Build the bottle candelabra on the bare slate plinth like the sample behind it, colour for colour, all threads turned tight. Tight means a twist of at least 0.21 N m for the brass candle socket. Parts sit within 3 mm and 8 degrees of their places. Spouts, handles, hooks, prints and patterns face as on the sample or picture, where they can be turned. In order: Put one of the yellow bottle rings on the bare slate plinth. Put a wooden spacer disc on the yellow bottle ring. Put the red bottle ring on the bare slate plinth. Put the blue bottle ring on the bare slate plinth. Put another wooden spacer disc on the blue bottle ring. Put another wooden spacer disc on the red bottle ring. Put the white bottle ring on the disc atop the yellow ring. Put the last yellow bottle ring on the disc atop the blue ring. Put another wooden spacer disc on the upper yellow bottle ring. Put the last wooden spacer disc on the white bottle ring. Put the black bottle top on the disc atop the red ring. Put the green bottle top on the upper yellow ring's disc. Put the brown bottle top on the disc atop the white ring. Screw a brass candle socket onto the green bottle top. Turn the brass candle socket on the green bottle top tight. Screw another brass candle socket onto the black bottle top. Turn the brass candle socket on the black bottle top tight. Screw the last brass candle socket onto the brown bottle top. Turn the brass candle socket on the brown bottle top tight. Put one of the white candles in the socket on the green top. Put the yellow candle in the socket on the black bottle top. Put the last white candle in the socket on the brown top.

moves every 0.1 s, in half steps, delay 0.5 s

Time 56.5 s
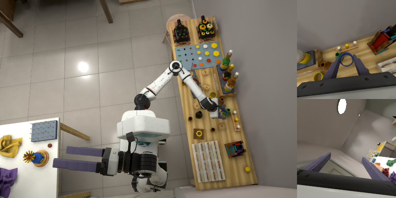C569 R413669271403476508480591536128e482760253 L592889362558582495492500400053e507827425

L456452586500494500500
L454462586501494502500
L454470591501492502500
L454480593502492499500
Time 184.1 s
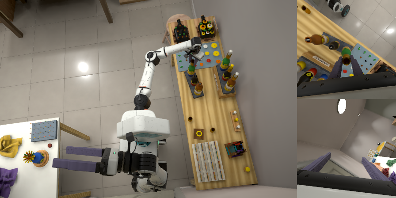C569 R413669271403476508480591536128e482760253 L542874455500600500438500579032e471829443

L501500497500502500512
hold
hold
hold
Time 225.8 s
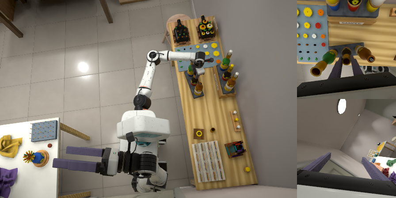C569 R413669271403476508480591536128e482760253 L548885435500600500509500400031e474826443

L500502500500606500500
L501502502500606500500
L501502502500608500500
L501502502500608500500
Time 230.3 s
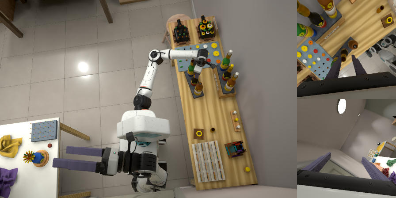C569 R413669271403476508480591536128e481760253 L551865425500600500461500408043e480819440

L529526402497474499500
L529540409499474498500
L527550414500474500500e547496464
L524560419498474501500
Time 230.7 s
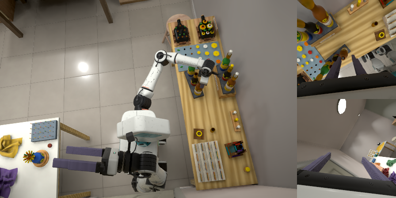C569 R413669271403476508480591536128e481760253 L557865403500600501476501403040e491814434

L523566421497476499500
L523568423499476498500
L524568425499476498500
L523568423499476498500
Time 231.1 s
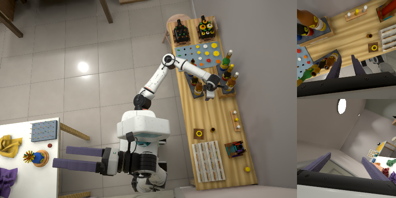C569 R413669271403476508480591536128e481760253 L563873383499600501496501400040e503813425

L523568423499478498500
L524568425498480501500
L522568426498482501500
L521564428499484498500e535522438
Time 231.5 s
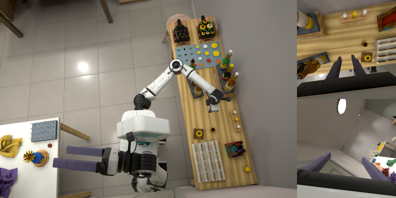C569 R413669271403476508480591536128e482760253 L568885367500600500512501401040e511815419

L519558435499486498500
L515546455499490498500
L508534479
L504516492499498498500
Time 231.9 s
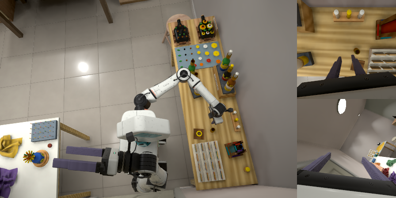C569 R413669271403476508480591536128e482760253 L573902349499600500530500404040e523823403

hold
L500500500
hold
hold
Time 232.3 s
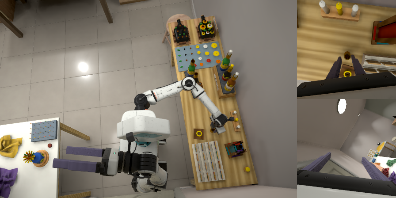C569 R413669270403476508480591536128e482760253 L576912339499600500536500407040e528826394

L498510501
L498522501500502500500
L498534501
L500538500
L500532500
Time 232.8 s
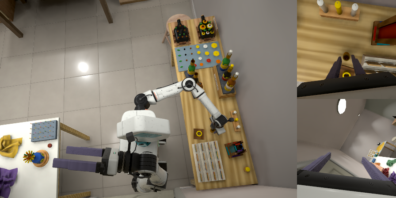C569 R413669271403476508480591536128e482760253 L576914338500600500537500407040e528828393

L500522500
L500510500
hold
L500500500
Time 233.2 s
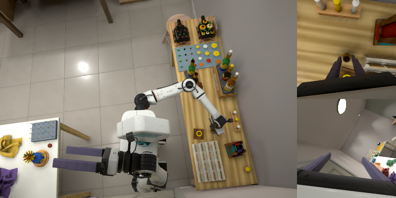C569 R413669271403476508480591536128e482760253 L576920339500600500536500407040e528831392

L500500500500500500460
hold
hold
hold
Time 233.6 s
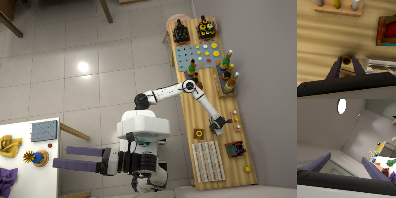C569 R413669271403476508480591536128e482760253 L576923338500600500536500407040e528832392

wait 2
L501490502
L501472502
L497454509
L491448524500498500500
L483448545
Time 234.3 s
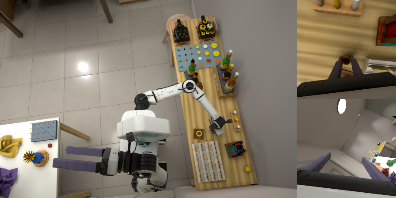C569 R413669271403476508480591536128e482760253 L576923338500600500536500407031e528832392

L475446565501498502500
L470446577501496502500
L469446579
L471446581501496502500
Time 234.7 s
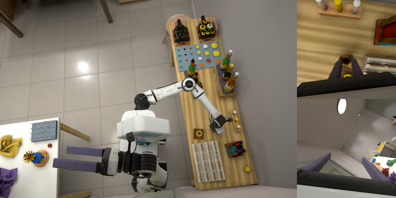C569 R413669271403476508480591536128e482760253 L575915341500600500537500407031e527828396

L471444581501494502500
L471444579500494500500
L471444579500496500500e443478552
L471446579501496502500
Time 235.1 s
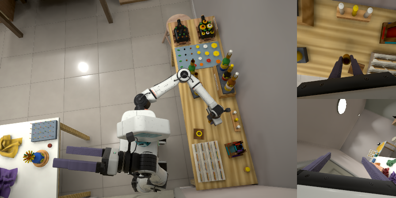C569 R413669271403476508480591536128e482760253 L569903357500600500539500408031e518822410

L471446579501496502500
L469446579501496502500
L471446581501496502500
L471446581501494502500
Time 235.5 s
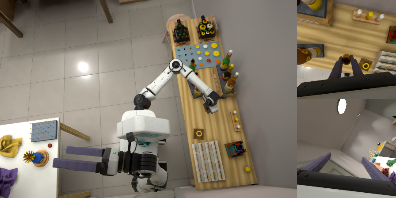C569 R413669271403476508480591536128e482760253 L563891374501600500542499409031e506817424

L471444579
L471446574502496499500
L476454569
L481472552
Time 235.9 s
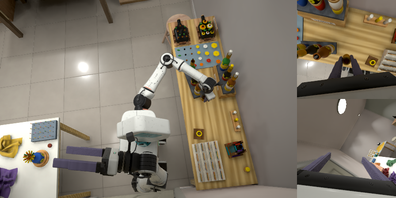C569 R413669271403476508480591536128e482760253 L557879392500600499545499411031e494816433

L490496528
L495510512
hold
L500502500
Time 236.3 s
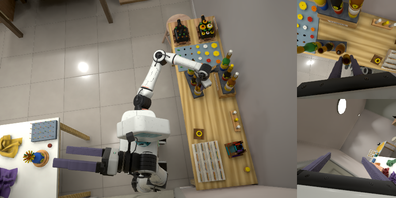C569 R413669271403476508480591536128e482760253 L551867408500600500548499412031e484817438

hold
hold
L512502505500498500500
L522502510
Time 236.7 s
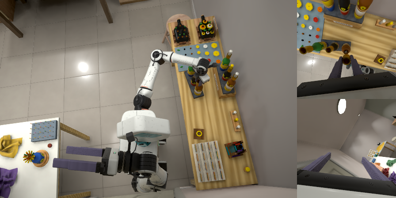C569 R413669271403476508480591536128e482760253 L549867412500600500548500412031e481818439

L522502510
L515502508
L508506504e501492497
L503510501
L500512500
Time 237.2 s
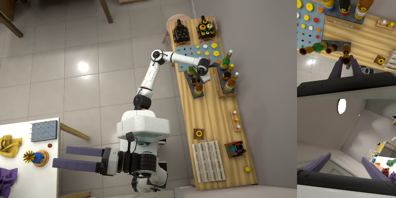C569 R413669271403476508480591536128e482760253 L552868413500600500549500413031e483818438

L498514501
L500514500
L500514500
hold
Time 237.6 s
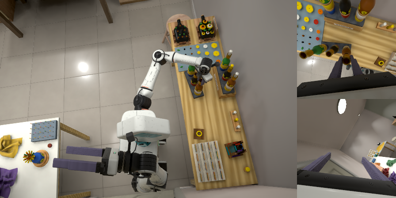C569 R413669271403476508480591536128e482760253 L554869414500600500549500413031e484817438

hold
hold
L501504497498542501500
L502504499498584501500
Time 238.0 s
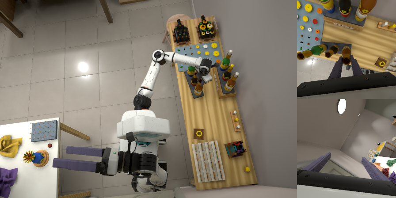C569 R413669271403476508480591536128e482760253 L553872414500600500549500413031e484818438

L502504499500598500500
L502504499500600500500
L502504499498602501500
L502504499500602500500e498498501
L502504499500602500500
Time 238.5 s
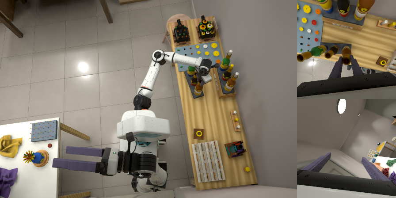C569 R413669271403476508480591536128e482760253 L553872414500600500538500408031e484818438

L502504499498602501500
L502504499500602500500
L502504499500600500500
L502504499498600501500e498500501
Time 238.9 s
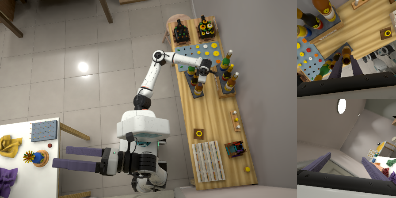C569 R413669271403476508480591536128e482760253 L553872414500600500457500410031e484819438

L502504499500602500500
L502504499500602500500
L502504499500602500500
L502504499500602500500
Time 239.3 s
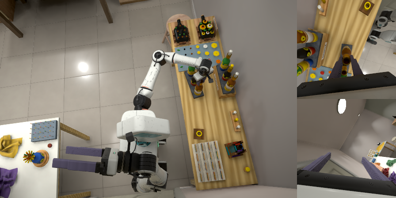C569 R413669271403476508480591536128e482760253 L553872414500600501407500464031e484820438

L502504499500602500500e500500500
L502504499500600500500
L502504499500600500500
L502504499500602500500
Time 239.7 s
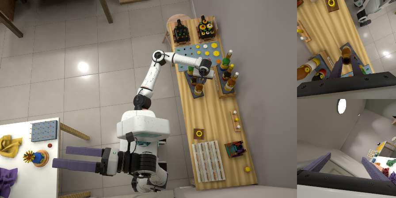C569 R413669271403476508480591536128e482760253 L553872414500600501407500537031e484820439

L502504499500596500500e498500501
L502502499500560500500
L502502499500522500500
hold
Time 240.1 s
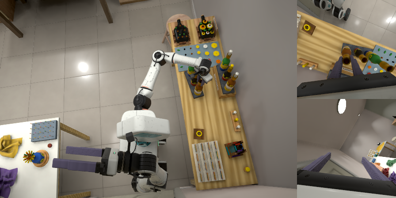C569 R413669271403476508480591536128e482760253 L553872414501600500449500586031e484820439

hold
L502504499500500500510
hold
hold
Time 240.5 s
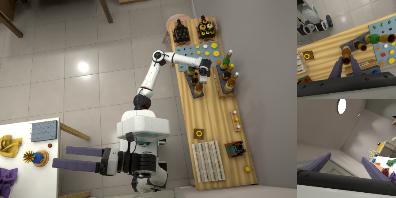C569 R413669271403476508480591536128e482760253 L553872414500600500510500599031e484820439

hold
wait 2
L498498501500494500500
L500498500500456500500
L500500500500414500500
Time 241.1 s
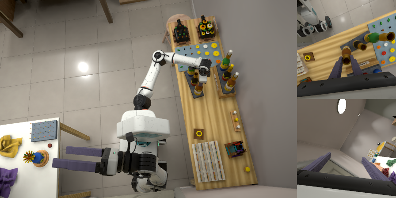C569 R413669271403476508480591536128e482760253 L553873414501600500511500599033e484820439

L500500500500396500500
L500500500500394500500e499490498
L500500500500392500500
L500500500500392500500
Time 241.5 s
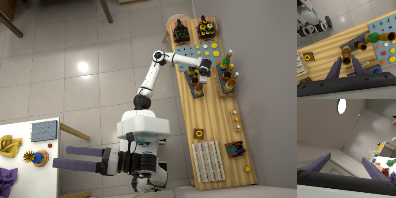C569 R413669271403476508480591536128e482760253 L554873414500600500509500600041e484821439

L500500500500392500500
L500500500500392500500
L500500500500392500500
L500500500500394500500e498496501
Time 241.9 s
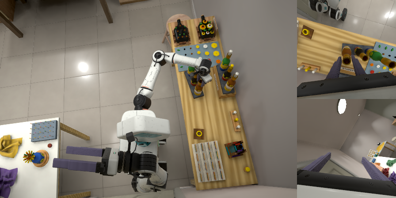C569 R413669271403476508480591536128e481760253 L554873414500600501434500575041e484820438

L500500500500394500500
L499500498500392500500
L499502498500392500500
L500500500499392498500e496496501
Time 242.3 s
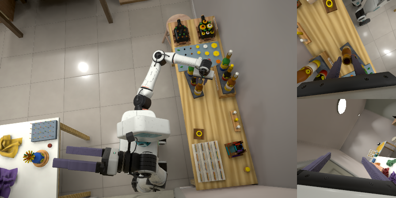C569 R413669271403476508480591536128e481760253 L554873414500600501400500504041e484820438

Re496500499 L500500500499392498500
L500500500500394500500
L500500500500394500500
L500500500500392500500e497490499
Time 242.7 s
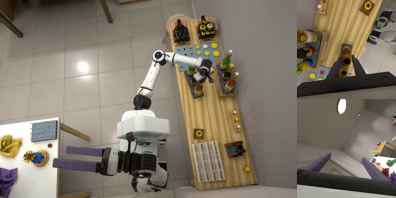C569 R413669271403476508480591536128e483760253 L554873414499600501422500438041e484819438

L500500500500392500500
L500498500500392500500
L500500500500392500500
L500502500500392500500
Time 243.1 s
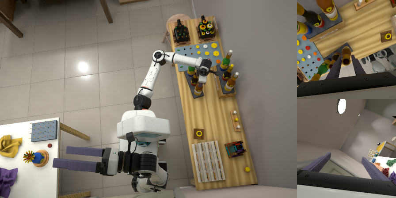C569 R413669271403476508480591536128e482760253 L553873414500600500491500400041e484819438

L500500500500394500500
L500500500500394500500e498496501
L500500500500392500500
L500500500500392500500
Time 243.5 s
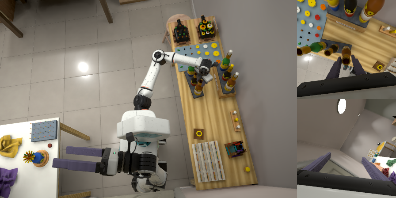C569 R413669271403476508480591536128e481760253 L554873414500600500573500432041e484818438

L500500500500392500500
L500500500500400500500e499492498
L500500500500438500500
L500498500500478500500
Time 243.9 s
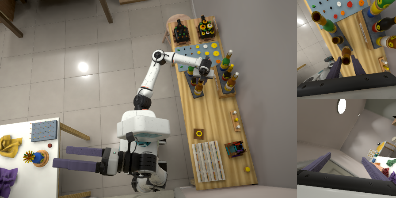C569 R413669271403476508480591536128e482760253 L554873414500600500600500495041e483818438

hold
L500500500500500500460
hold
hold
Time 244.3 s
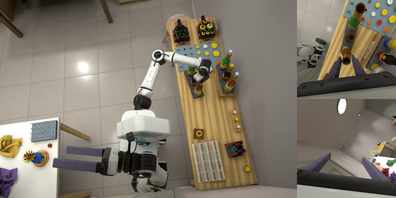C569 R413669271403476508480591536128e482760253 L554873414501600500569499572041e483817438

hold
hold
hold
L500500500498508501500
L500500500498546501500
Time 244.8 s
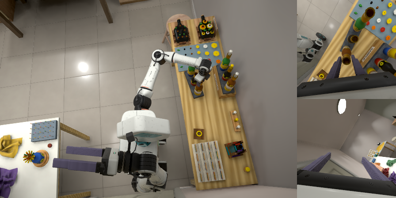C569 R413669271403476508480591536128e482760253 L554873414501600500566499575040e483817438

L500502500500586500500
L500502500500604500500
L500502500500606500500
L500502500500606500500e502498499
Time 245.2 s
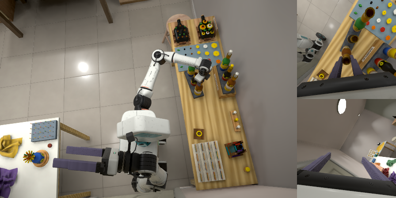C569 R413669271403476508480591536128e482760253 L554873414501600500567499574031e483817438

L500500500500608500500
L500500500500608500500
L502500499500608500500
L502502499500608500500
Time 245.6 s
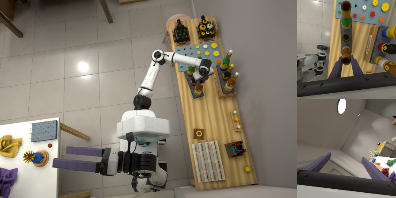C569 R413669271403476508480591536128e482760253 L553873414500600499598500521031e483818438

L502502499500608500500e500500500
L502502499499608498500
L502502499499608498500
L502502499500608500500
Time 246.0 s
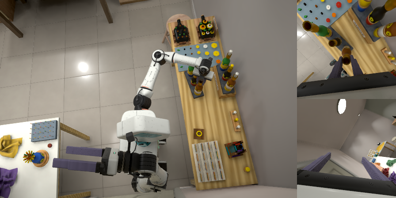C569 R413669271403476508480591536128e482760253 L553873414500600499583500444031e484819438

L504502499500608500500e499494498
L504502499499608498500
L504500499499608498500
L503500497500608500500
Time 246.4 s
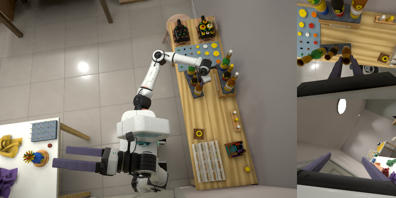C569 R413669271403476508480591536128e483759253 L553873414499600500516500401031e484819438

L503500497500608500500
L503500497497608499500
L501502497497608499500
L501502497500608500500e498496501
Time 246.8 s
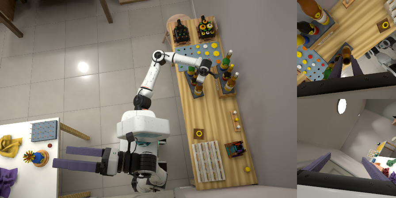C569 R413669271403476508480591536128e481760253 L553873415499600500448500414031e484819438

L501500497500608500500
L501502497500608500500
L501502497500608500500
L501500497498608501500
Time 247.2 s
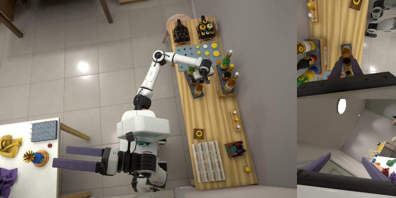C569 R413669271403476508480591536128e481760253 L553873415500600500401500488031e484820438

L499500498500608500500
L499500498500608500500e500500500
L499500498500600500500
L499500498500562500500
